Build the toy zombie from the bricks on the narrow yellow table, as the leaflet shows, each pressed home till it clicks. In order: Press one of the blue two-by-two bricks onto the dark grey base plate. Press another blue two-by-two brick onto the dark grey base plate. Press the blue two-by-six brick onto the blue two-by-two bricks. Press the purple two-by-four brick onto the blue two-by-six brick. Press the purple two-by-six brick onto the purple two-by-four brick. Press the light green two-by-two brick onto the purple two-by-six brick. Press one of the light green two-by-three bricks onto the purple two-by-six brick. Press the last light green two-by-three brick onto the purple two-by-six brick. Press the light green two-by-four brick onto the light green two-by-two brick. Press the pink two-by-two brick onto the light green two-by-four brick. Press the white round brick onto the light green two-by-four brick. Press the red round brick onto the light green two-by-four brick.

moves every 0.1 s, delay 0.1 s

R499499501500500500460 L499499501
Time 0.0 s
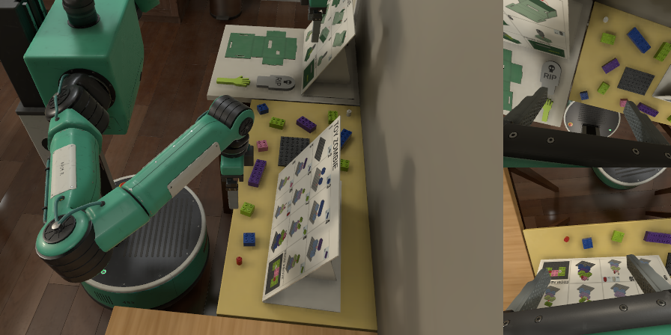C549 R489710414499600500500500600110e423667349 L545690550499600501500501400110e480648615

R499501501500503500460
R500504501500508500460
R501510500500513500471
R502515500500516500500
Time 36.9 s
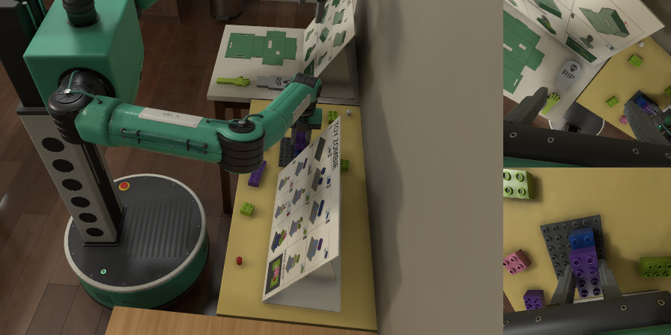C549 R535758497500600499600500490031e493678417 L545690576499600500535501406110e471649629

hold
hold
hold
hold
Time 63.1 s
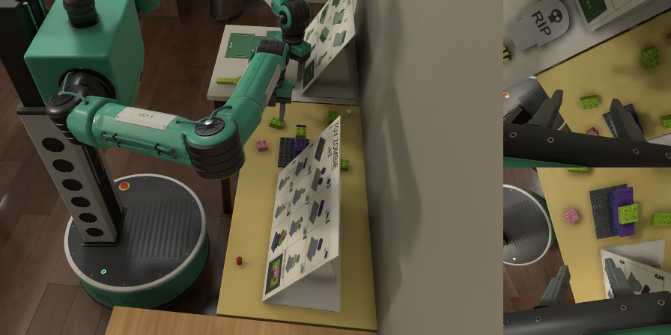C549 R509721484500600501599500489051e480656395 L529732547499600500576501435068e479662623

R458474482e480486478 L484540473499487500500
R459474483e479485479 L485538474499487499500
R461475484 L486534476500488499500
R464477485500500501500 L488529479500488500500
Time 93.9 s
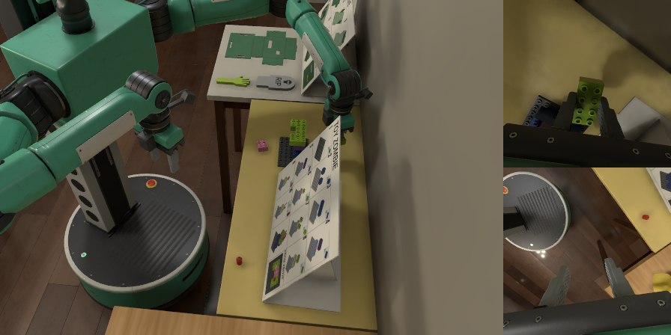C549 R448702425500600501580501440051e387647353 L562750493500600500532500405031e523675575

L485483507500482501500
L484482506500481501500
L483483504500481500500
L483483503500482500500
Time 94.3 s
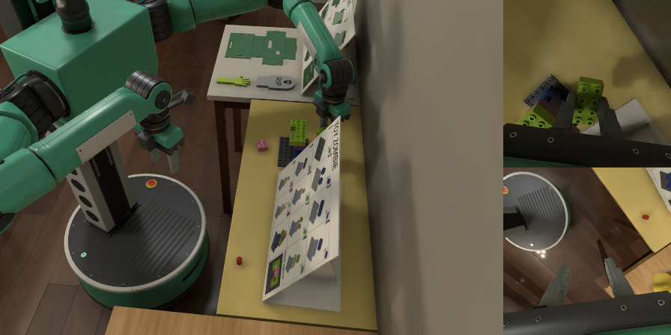C549 R448702425500600501580501440051e387647353 L556743496500600500556500417031e521671580

L483483502500482501500
L482483501500482501500
L482484501500481500500
L481485501500481500500
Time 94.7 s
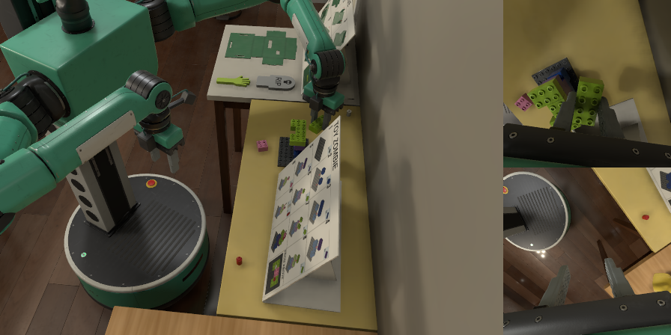C549 R448702425500600501580501440051e387647353 L549737496500600500576500435031e520668584

L481486500500482500500
L480488500500482501500e498492502
L479493500500482501500
L481501500500481500500
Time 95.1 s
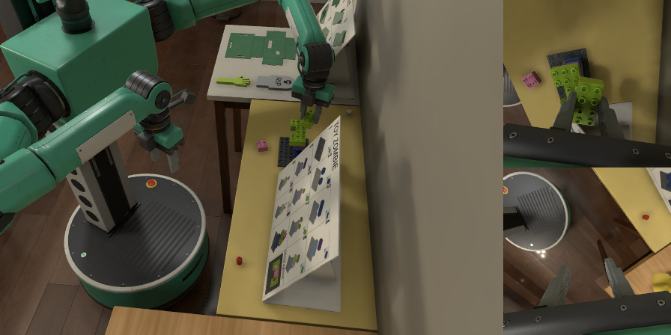C549 R448702425500600501580501440051e387647353 L541732496500600500591500458031e519666586

L486509500501481500500
L492512500500483501500
L497510500500486500500
L499507500500490500500
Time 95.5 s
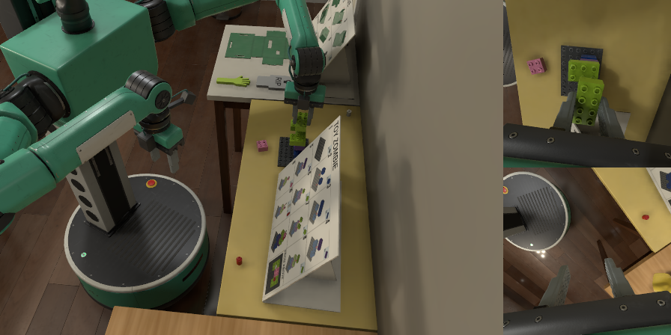C549 R448702425500600501580501440051e387647353 L536735496500600500599500483031e519666586

L499505500
L499503501
L499502501
hold
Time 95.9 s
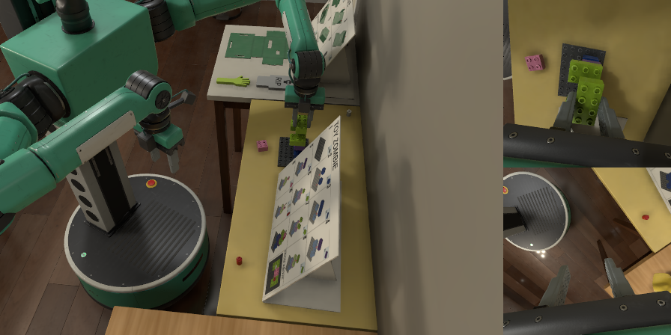C549 R448702425500600501580501440051e387647353 L536738496500600500599500489031e519667586

hold
hold
L499502499501500499500
L499504499501500498500
L499504500
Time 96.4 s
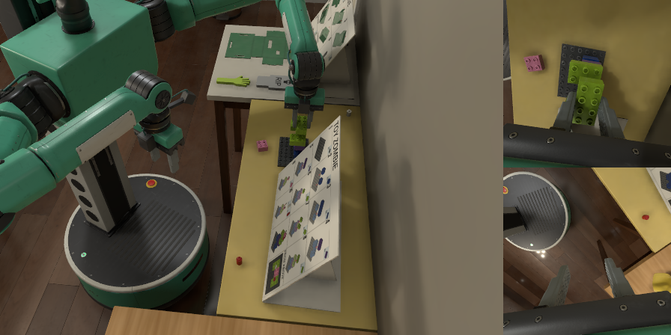C549 R448702425500600501580501440051e387647353 L536739496500600501599500489031e519667586

L499503500
L499502500
L499501500
hold
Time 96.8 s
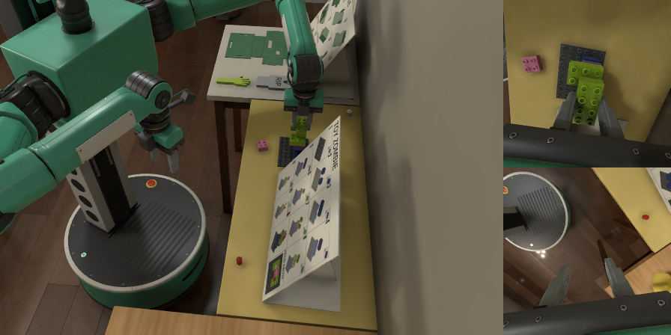C549 R448702425500600501580501440051e387647353 L536740496501600501599499489031e519668585

L499501501
L498501500
hold
L499502500
L499504500
L499507500
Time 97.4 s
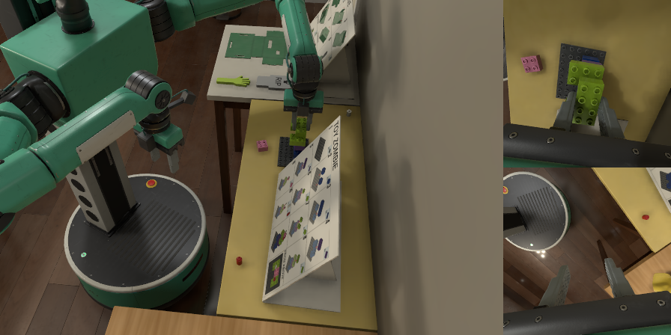C549 R448702425500600501580501440051e387647353 L536740496502600501599499489031e519668585

L499511501
L499515501
L499517501e502502494
L499514501501500501500e502502495
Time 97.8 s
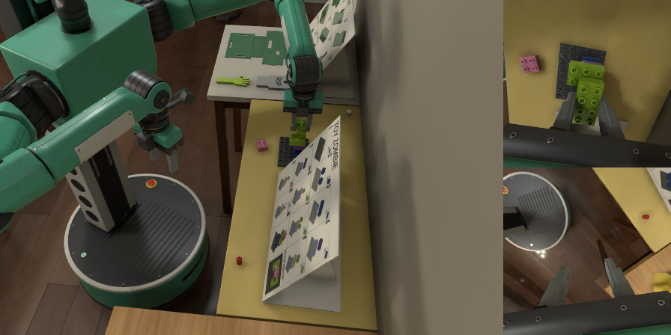C549 R448702425500600501580501440051e387647353 L536741496502600501599498489031e519669585

L499513501
L499506501
L499500501
L499498501
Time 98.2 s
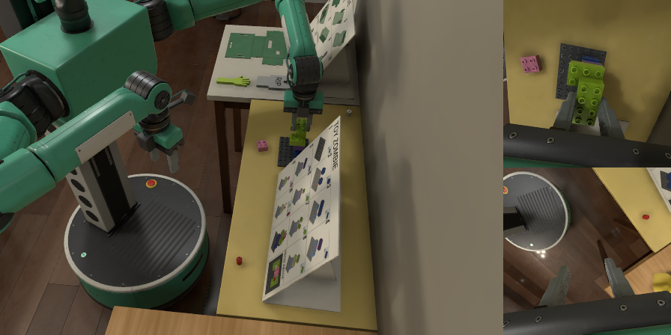C549 R448702425500600501580501440051e387647353 L536741496501600501599499489031e520668585

hold
hold
hold
L499498500
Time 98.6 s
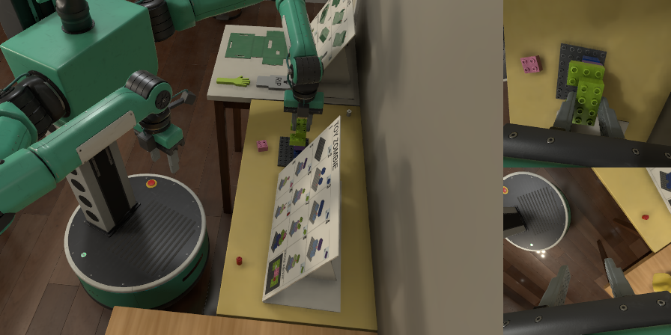C549 R448702425500600501580501440051e387647353 L536741496501600502599499489031e519668585

hold
L499498500500500500521
hold
L499499500
hold
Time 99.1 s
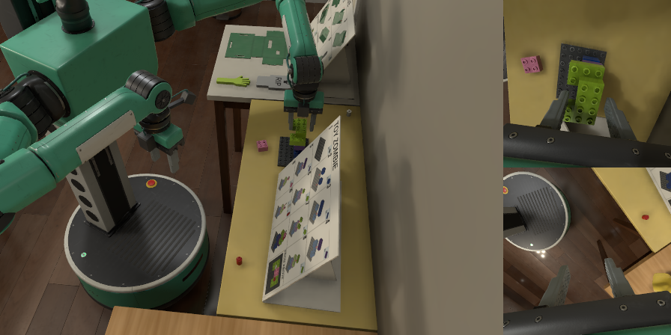C549 R448702425500600501580501440051e387647353 L536741496501600502599499489052e520667585

L499494500
L499485500
L497476501500499500500
L494472502500497500500
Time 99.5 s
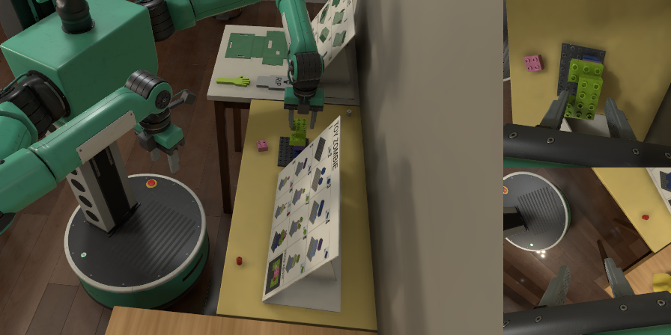C549 R448702425500600501580501440051e387647353 L536737496501600502599499489052e519667585

L483478504500494500500
L466493507500493500500e496496508
L455510509499492500500e496502509
L454524510499492500500e497506508
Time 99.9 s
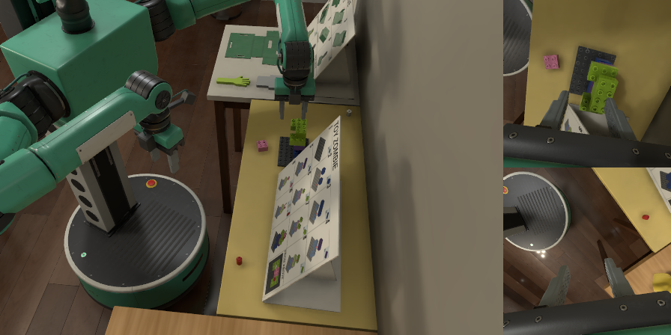C549 R448702425500600501580501440051e387647353 L526731498501600502600499498052e518664588

L459535509500492501500
L465541507500492501500
L473542505500492501500
L481540504499492501500
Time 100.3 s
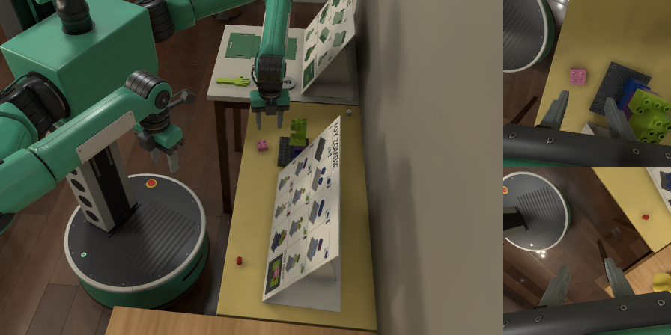C549 R448702425500600501580501440051e387647353 L510746501501600501600499510052e517668591

L489532503499492500500
L495522501499493500500
L498512500500496500500
L499505500
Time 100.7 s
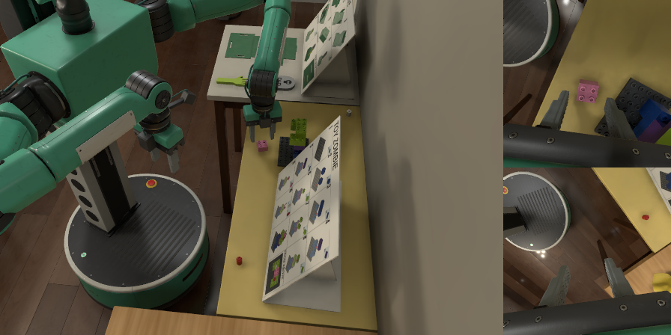C549 R448702425500600501580501440051e387647353 L507758502500600500598500520052e518675590

hold
hold
L500508500
L500516500e503505495
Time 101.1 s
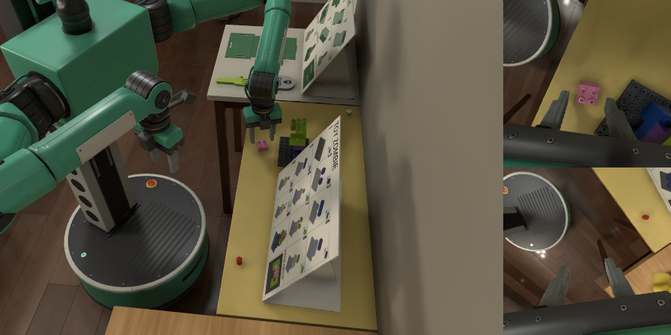C549 R448702425500600501580501440051e387647353 L507759502500600500598500520052e519675589

Re501499500 L500518500500501500500e503505494
L500513500
L499508500
hold
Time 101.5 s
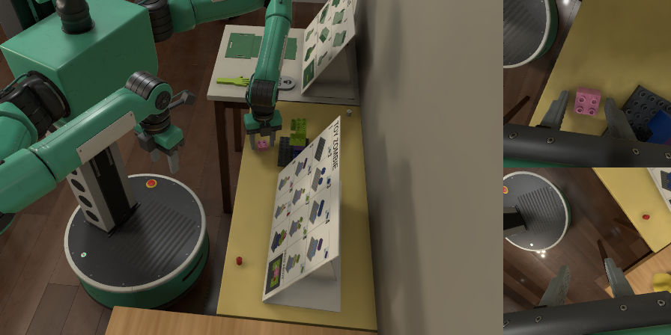C549 R448702425500600501580501440051e387647353 L507766502500600501598500520052e519678587

hold
hold
L499499501500500500460
L499499501500500500460
L499499500500500500460
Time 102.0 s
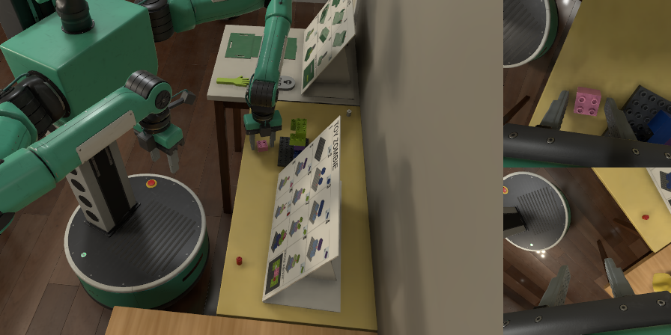C549 R448702425500600501580501440051e387647353 L507766502500600500598500520051e519678587

L499499500500500500469
L499498500
L499493500
L500485500
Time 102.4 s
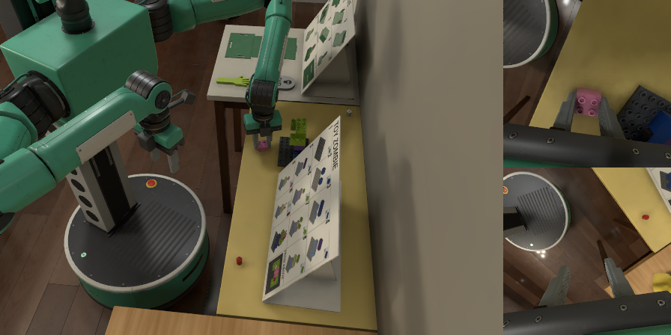C549 R448702425500600501580501440051e387647353 L507766502500600501598500520031e519678587

L502473500500503500500
L505464499500506500500
L512458498500507500500
L518456497500507500500e497481503
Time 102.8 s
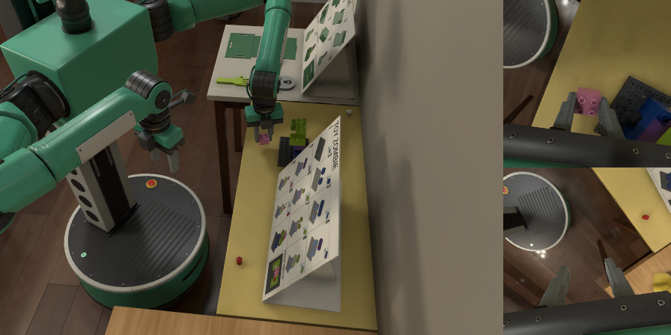C549 R448702425500600501580501440051e387647353 L508756502500600500599500515031e518674590

L525457495500508500500e498481500
L530460494500508500500e499484497
L533463493500507500500e500487495
L536466493500507499500e501488493
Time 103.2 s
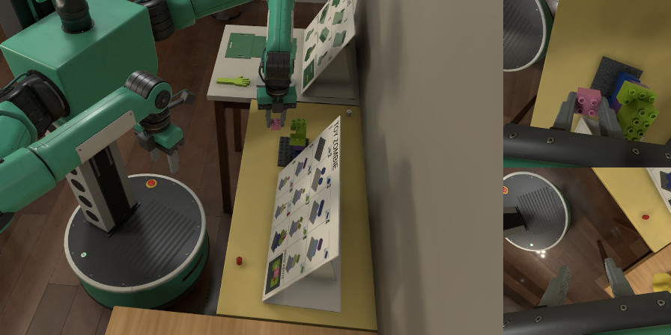C549 R448702425500600501580501440051e387647353 L518739500500600500600500504031e517667591

L536476493500507499500e503493489
L533487494500507499500e504497488
L521500496500506500500e504502490
L510509498500505499500e503504494
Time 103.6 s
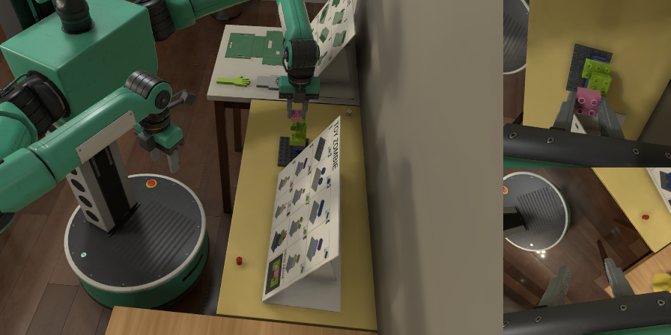C549 R448702425500600501580501440051e387647353 L533729497500600500600500494031e518663588

L502510500500503499500
L499505500
L499502500
L499502500
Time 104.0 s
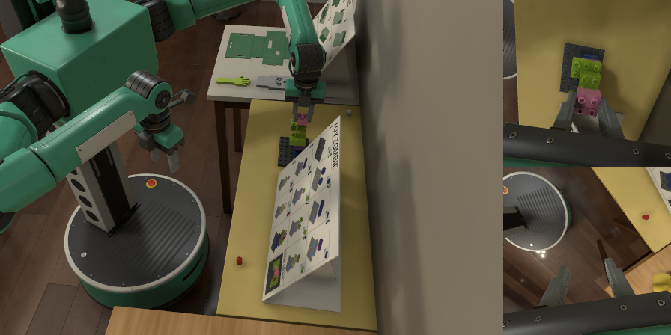C549 R448702425500600501580501440051e387647353 L536732496500600500599500489031e518664587

hold
hold
hold
L499502500
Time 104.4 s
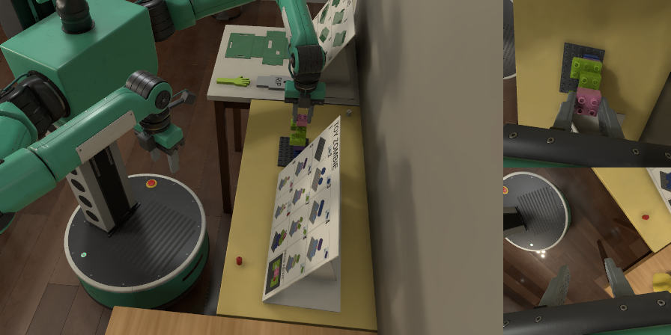C549 R448702425500600501580501440051e387647353 L536733496500600500599500489031e519665586

L500504500
L500505500
L499503501
L499502501
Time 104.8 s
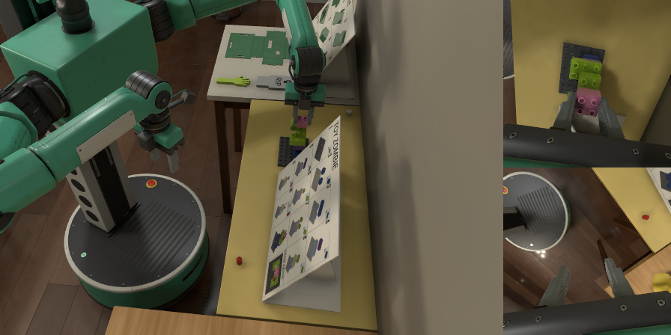C549 R448702425500600501580501440051e387647353 L536735496500600500599500489031e519665586

L500501500
L499501501
hold
L498501500
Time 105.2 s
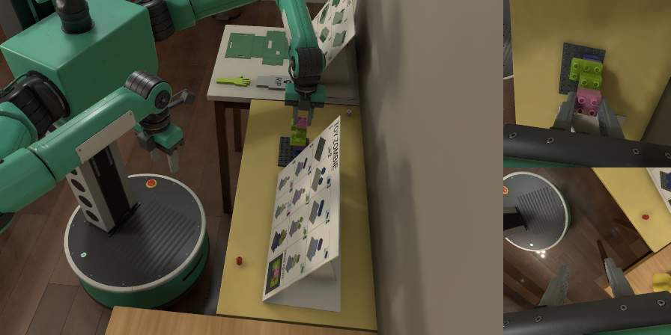C549 R448702425500600501580501440051e387647353 L536735496500600500599500489031e519666586

hold
L499502500
L499504500
L499506500
L499508501
L499509501
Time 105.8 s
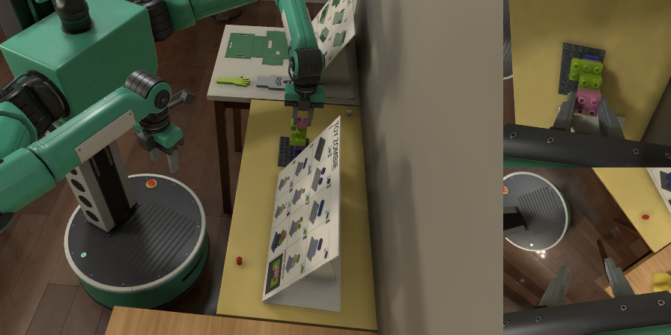C549 R448702425500600501580501440051e387647353 L536736496501600500599500489031e519666586

L499509501
hold
hold
L499504500
L499500501
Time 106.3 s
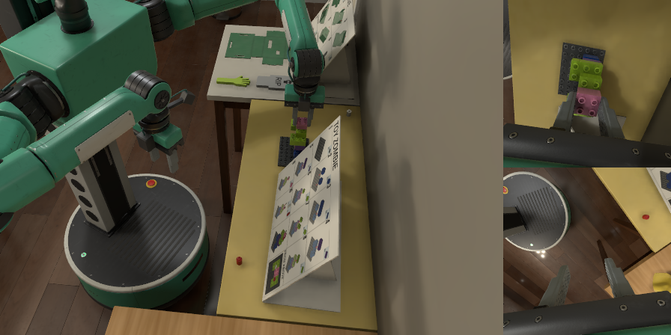C549 R448702425500600501580501440051e387647353 L536736496501600500599499489031e519666586

L499499501
hold
hold
L498499500
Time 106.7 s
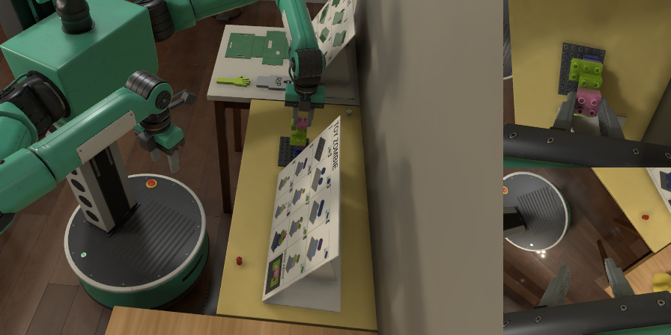C549 R448702425500600501580501440051e387647353 L536736496500600500599500489031e519666586

hold
hold
L499499500500500500510
hold
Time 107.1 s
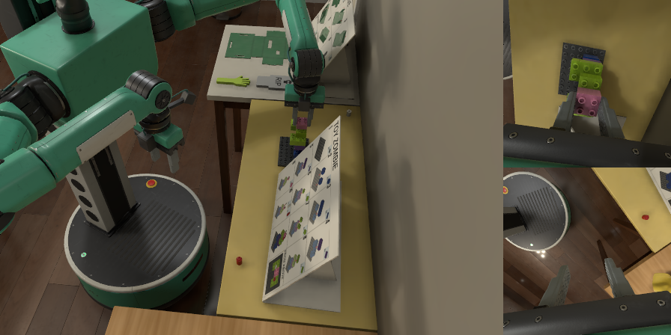C549 R448702425500600501580501440051e387647353 L536736496500600500599500490031e519666586

hold
hold
L499498501
L499490501
L499481501500501500500
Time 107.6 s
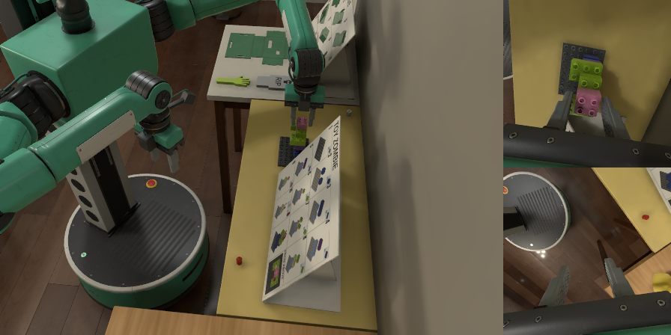C549 R448702425500600501580501440051e387647353 L536736496500600500599500490041e519666586

L503476505501505500500
L510477511502510500500e497490504
L521489523503515499500
L532504534504518499500
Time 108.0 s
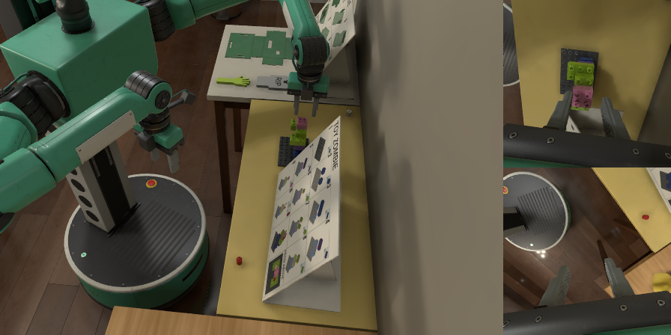C549 R448702425500600501580501440051e387647353 L539727499500600502598500480041e518663588

L536517539504519499500
L536522538503519498500
L535525537503519497500e495510513
L534526536504520497500e496509510
